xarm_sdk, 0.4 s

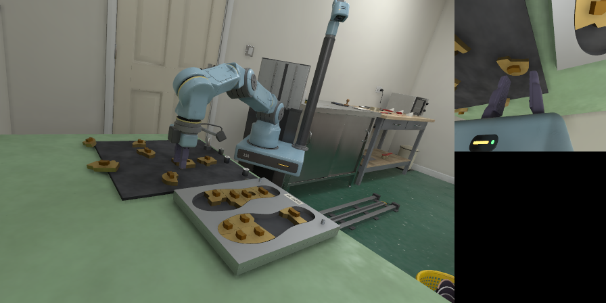R 772 -101 77, 3 -2 -100, 67 74 1, 35. Camera 1356 172 336, -92 -25 -31, -31 94 17
arm.set_servo_cartesian([772.1, -101.0, 77.3, 179.7, 1.7, 138.1])
arm.set_gripper_position(409)

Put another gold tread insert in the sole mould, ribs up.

arm.set_servo_cartesian([766.4, -127.4, 67.9, 179.5, 0.0, 136.7])
